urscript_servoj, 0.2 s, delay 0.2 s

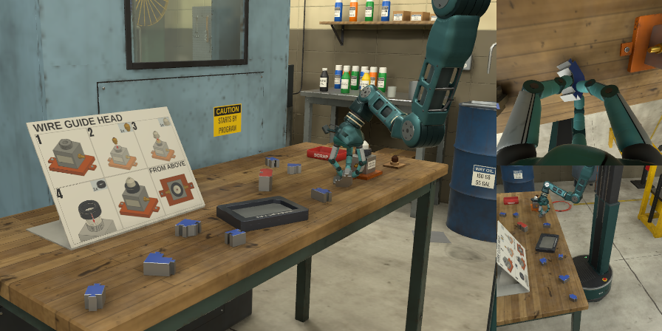R joints 47 11 99 35 -97 100, 382 -255 53, 2 -16 -99, -79 -61 8, 17, tips 0 -22 152, 3 2 150, -21 12 152. Torso joints 776. Base. Camera -19 1382 460, 40 -89 -23, -91 -42 2
servoj([0.8259, 0.1854, 1.7287, 0.6085, -1.6991, 1.7442])
rq_move(226)
set_thumb([0.000, -0.022, 0.152])
set_index([0.003, 0.002, 0.150])
set_middle([-0.021, 0.012, 0.152])
set_torso([0.776])
set_base([0.000, 0.000, 0.0000])

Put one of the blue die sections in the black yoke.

servoj([0.6771, 0.0081, 1.9052, 0.3689, -1.4480, 1.6923])
rq_move(252)
set_thumb([0.000, 0.000, 0.141])
set_index([-0.014, -0.009, 0.137])
set_middle([0.004, -0.006, 0.136])
